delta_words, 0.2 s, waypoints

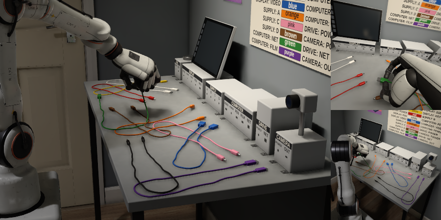R -89 453 1628, 2 91 41, 100 1 -7, 0, tips 24 51 154, 29 81 157, 9 64 89, -14 61 80, -31 59 72. Base. Camera 1327, 0 31 95, 100 1 0

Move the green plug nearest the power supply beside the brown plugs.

R left 57 down 35 away 30 ccw 16 tipleft 1t503519490i500480488m500500500r500500500l501500500 B500500500
